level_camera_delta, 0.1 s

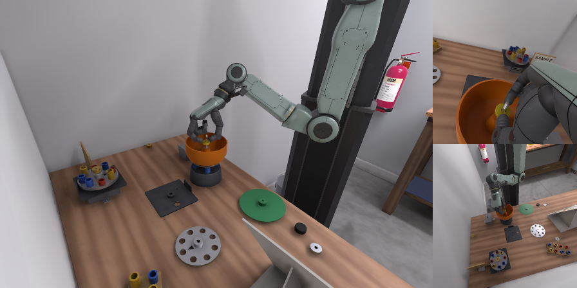R -26 390 715, 5 96 -29, -97 -2 -26, 10, tips 23 35 129, 24 75 131, 8 53 81, -13 50 72. Base. Camera 1401, 2 48 88, 100 -3 0

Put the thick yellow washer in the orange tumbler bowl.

R499506501512501503497t500501499i500497499m500500499r500500500 B500500500
